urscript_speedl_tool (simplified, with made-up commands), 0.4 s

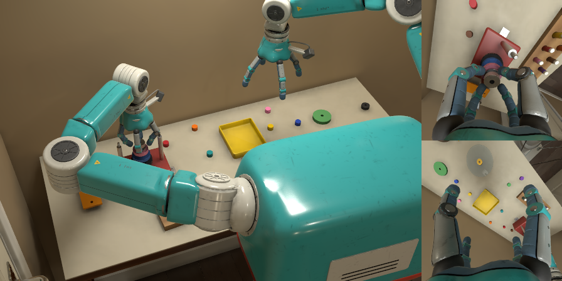R 155 925 1142, 0 100 0, -96 0 -28, 126, tips 0 -73 123, 72 0 123, 0 72 123, -72 0 123. L -194 1084 1068, 1 100 0, 100 -1 6, 35, tips 0 24 123, 24 0 123, 0 -24 123, -24 0 123. Base. Camera 1230, 0 71 70, 100 0 0

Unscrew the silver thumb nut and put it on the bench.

right: speedl(in_tool([0.000, 0.000, 0.000, 0.00, 0.00, 0.00]), a=5)
right: rq_move(0)
right: set_thumb([0.000, 0.000, 0.000])
right: set_index([0.000, 0.000, 0.000])
right: set_middle([0.000, 0.000, 0.000])
right: set_ring([0.000, 0.000, 0.000])
left: speedl(in_tool([0.000, 0.000, 0.000, 0.00, 0.00, 2.19]), a=5)
left: rq_move(195)
left: set_thumb([0.000, -0.010, 0.000])
left: set_index([-0.009, 0.000, 0.001])
left: set_middle([0.000, 0.007, 0.002])
left: set_ring([0.006, 0.000, 0.003])
set_base([0.000, 0.000, 0.000])
